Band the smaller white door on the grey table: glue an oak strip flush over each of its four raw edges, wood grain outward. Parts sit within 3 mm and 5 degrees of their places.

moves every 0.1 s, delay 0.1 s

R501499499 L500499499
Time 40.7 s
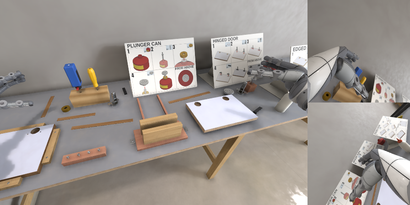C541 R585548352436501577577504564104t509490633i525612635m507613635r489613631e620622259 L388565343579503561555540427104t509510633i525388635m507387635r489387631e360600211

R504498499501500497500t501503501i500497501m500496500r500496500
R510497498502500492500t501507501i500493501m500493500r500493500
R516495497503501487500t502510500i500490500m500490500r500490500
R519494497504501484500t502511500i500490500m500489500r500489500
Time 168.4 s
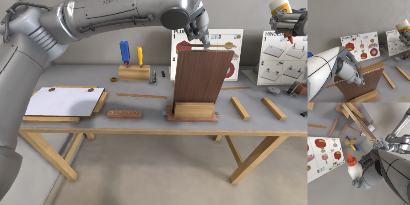C541 R605519379483493598408537487037t514524634i525577635m507578635r489572631e633577285 L540536362552586498497500400004t517464622i518435624m507453573r489455565e428522337

Rt501529491 L499505499t500497499
Rt501529491 L499505499t499497499
Rt501529491 L499504499t499497499
Rt501529491 L499502499t499497499
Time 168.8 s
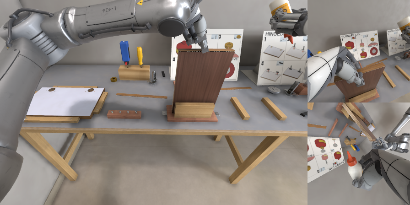C541 R605519379483493598408537487037t514524634i525577635m507578635r489572631e633577285 L540539362552585498497499400004t517464622i518435624m507453573r489455566e427524337

Rt501529491 Lt499497499
Rt501529491 Lt499496499
Rt501529491 Lt499496499
Rt501529491 Lt499496499
Rt501529491 Lt499497499
Rt501529491 Lt500499500i500501500
Rt501529491 L499500498t500501500i500499500
Rt501529491 L499499498e498497499
Rt501529491 L499497499t500501500i500498500e499497499
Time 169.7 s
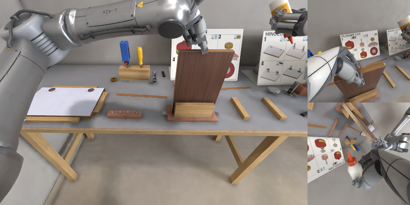C541 R605519379483493598408537487037t514524634i525577635m507578635r489572631e633577285 L540539362552585498497499400004t517465622i519435624m507453573r489455566e427525337

Rt501529491 L498495498t500502500
Rt501529491 L498493496t499504500i499496500m500500502r500501502
Rt501529491 L499494492t499503500m500500505r500501504
Rt501529491 L499497488m500500506r500501504
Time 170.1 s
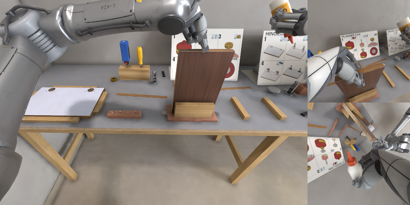C541 R605519379483493598408537487037t514524634i525577635m507578635r489572631e633577285 L539538361552585498497499400008t517467622i518433624m507453573r489456566e427523336

Rt501529491 L499500490i500499500m500500502r500500503
Rt501529491 L498502494m500500502r500500502
Rt501529491 L498504497m500500502
Rt501529491 L499504499
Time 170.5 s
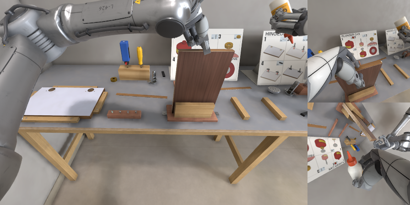C541 R605519379483493598408537487037t514524634i525577635m507578635r489572631e633577285 L539538358552585498497499400011t517468622i518430624m507453578r489457570e427522336

Rt501529491 L499503499
Rt501529491 L499502499500500500500
Rt501529491 Li499498501
Rt501529491
Rt501529491 L498500499t500502500i499495502
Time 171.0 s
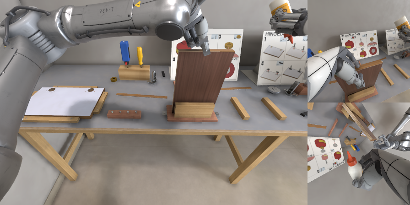C541 R605519379483493598408537487037t514524634i525577635m507578635r489572631e633577285 L540539358552585498497500400010t517469622i518432623m507453580r489457571e426523337

Rt501529491 L497491499t499505500i498491502
Rt501529491 L496481499t499507500i498489502
Rt501529491 L493477499t499505500i499494500
Rt501529491 L492480499i500499499
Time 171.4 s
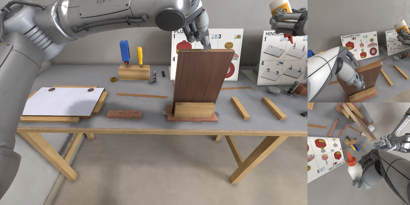C541 R605519379483493598408537486037t514524634i525577635m507578635r489572631e633577285 L539534358552585498497499400020t516474622i517422625m507453580r489457571e426521336

Rt501529491 L494488499i500502499
Rt501529491
Rt501529491 Li500501500
Rt501529491
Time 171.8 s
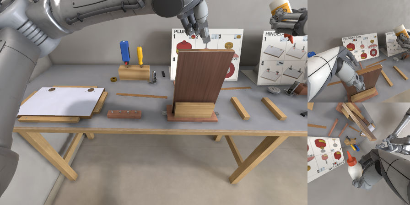C541 R605519379483493598408537487037t514524634i525577635m507578635r489572631e633577285 L537530358552585498498499400021t515475622i517423624m507453580r489457571e425518335

Rt501529491
Rt501529491 Lt500501501i500498502m500500501
Rt501529491 Lt498507507i501490509m499499515r500501506
Rt501529491 Lt496520512i502477512m498484538r499500528
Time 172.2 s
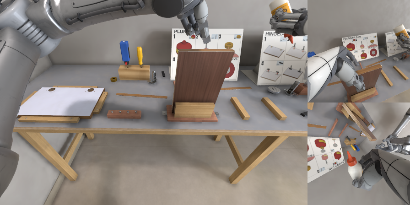C541 R605519379483493598408537487037t514524634i525577635m507578635r489572631e633577285 L537530358552585498497499400022t515476623i517422625m507453581r489457571e425518335

Rt501529491 Lt495528510i504474509m499451551r498472554
Rt501529491 Lt495527504i505480503m500439539r498441554
Rt501529491 Li506491500m501450517r500432531
Rt501529491 Lt499508498i504493499m501476502r501460508
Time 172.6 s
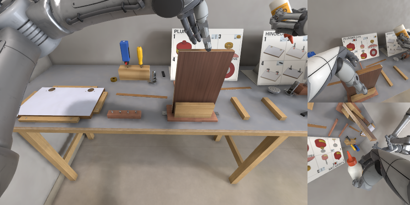C541 R605519379483493598408537487037t514524634i525577635m507578635r489572631e633577285 L537530358552585498497499400092t509505634i521393636m505402635r487419631e425518335

Rt501529491 Lm501491499r502482498
Rt501529491 Lt500499500i501498500m501500500r501496499
Rt501529491 L493504501500500498500t501495501i500506501m500505500r500501499
Rt501529491 L484513505500500495500t501491501i500510501m500509500r500507500
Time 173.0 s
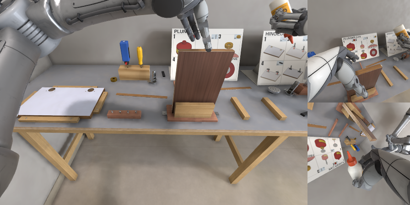C541 R605519379483493598408537487037t514524634i525577635m507578635r489572631e633577285 L537530358553585498497499400104t509509633i525388635m507389635r489390632e425518335

Rt501529491 L475523509500500491500t502489501i500509500m500511500r500510500
Rt501529491 L470530511500499489500t502489500m500511500r500511500e459539498
Rt501529491 L472536508500499489500t502490500i500504499m500511500r500511500e459542495
Rt501529491 L477541502500500490500t502491500i500507499m500511500r500511500
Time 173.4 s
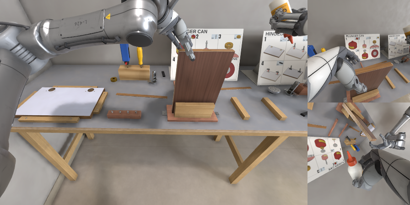C541 R605519379483493598408537486037t514524634i525577635m507578635r489572631e633577285 L527541362563577499498500400079t511496634i525400636m507402635r489402631e412530335

Rt501529491 L482545499500500491500t502490500i500510500m500511500r500511500
Rt501529491 L485545497499500491500t502490500i500510500m500511500r500511500
Rt501529491 L493543497500500491500t502491500i500510500m500511500r500511500
Rt501529491 L504537497501500491500t502491500i500511500m500505500r500505500
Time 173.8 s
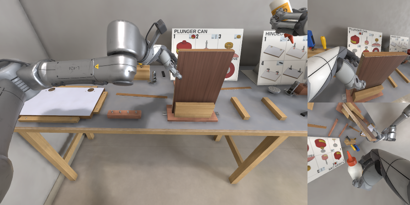C541 R606519379483493598408537486037t514524634i525577635m507578635r489572631e633577285 L520560362574568499498500400055t513484634i524411636m506416635r489416631e399551331

Rt501529491m500488496 L512529498502501493500t501492500i500511500m500505500r500505500
Rt501529491 L516521499503501494500t500497500i500505500m500503500
Rt501529491 L513512499502501496500t500497500i500504500
Rt501529491 L505504498t500495499i500504499m500502499e503506500
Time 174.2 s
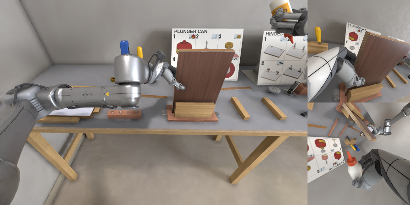C541 R605519379483493598408537486037t514524634i525577635m507578635r489572631e633577285 L525571362579561500498503400039t514476634i524422636m506422635r489422632e400569330

Rt501529491 Lt500499500i500502500m500501500
Rt501529491 Lt500497500i500502500m500501500
Rt501529491 Lt500502500i500499500m500499500r500501500
Rt501529491 Lt500498500i500503500m500503500r500504500
Rt501529491 Lt501496500i500505500m500504500r500505500
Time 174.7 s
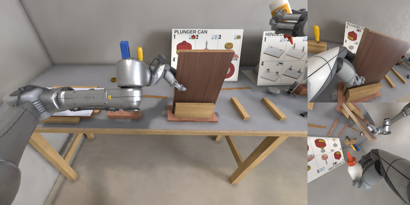C541 R605519379483493598408537487037t514524634i525577635m507578635r489572631e633577285 L527572362580560500497504400034t515474634i524424635m506423635r489422631e401571330

Rt501529491 L499499499t501496500r500505500
Rt501529491 Lt501496500i500505500m500504500r500505500
Rt501529491 Lt501497500i500505500m500504500r500505500
Rt501529491 Li500505500m500504500r500505500
